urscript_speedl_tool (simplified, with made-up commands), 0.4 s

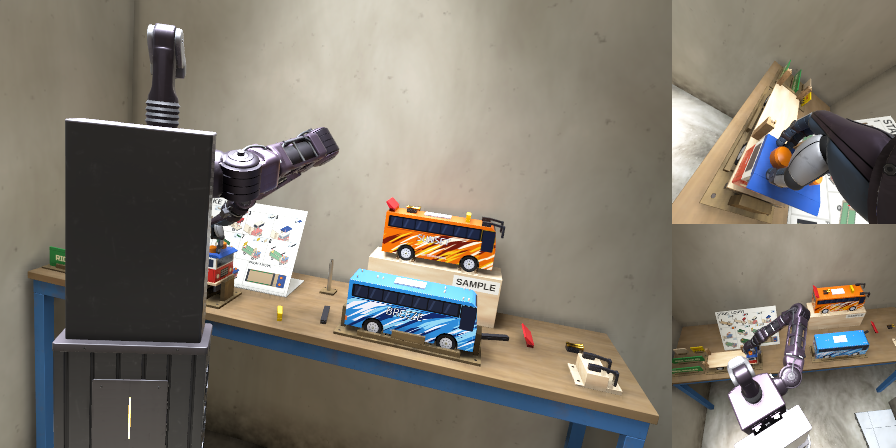R -326 410 1425, 1 100 -1, -89 1 46, 30, tips 13 18 105, 20 61 105, 5 60 105, -8 34 56, -18 33 49. Base. Camera 1358, 2 20 98, 99 -11 0

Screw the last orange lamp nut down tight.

speedl(in_tool([-0.004, 0.003, -0.002, 0.00, -0.01, -0.62]), a=5)
rq_move(159)
set_thumb([0.000, 0.000, 0.000])
set_index([0.000, 0.000, 0.000])
set_middle([0.000, 0.000, 0.000])
set_ring([0.000, 0.000, 0.000])
set_little([0.000, 0.000, 0.000])
set_base([0.000, 0.000, 0.000])
